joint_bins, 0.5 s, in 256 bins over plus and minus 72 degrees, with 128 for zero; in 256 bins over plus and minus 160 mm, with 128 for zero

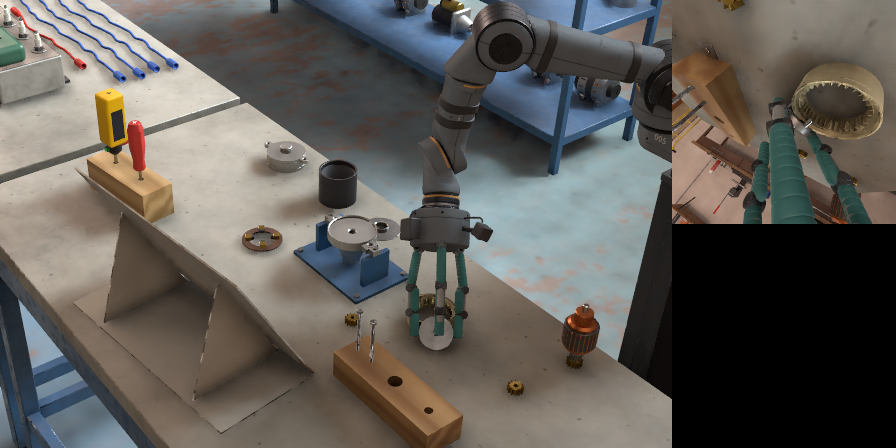R joints -3 42 70 99 66 52 -88, 626 -65 841, 44 53 -73, -47 -56 -69, 68. Torso joints 835. Base. Camera 1571 839 1953, -51 -64 -57, -79 61 2

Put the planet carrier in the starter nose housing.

126 124 121 131 127 120 139 123 128 128 128 128
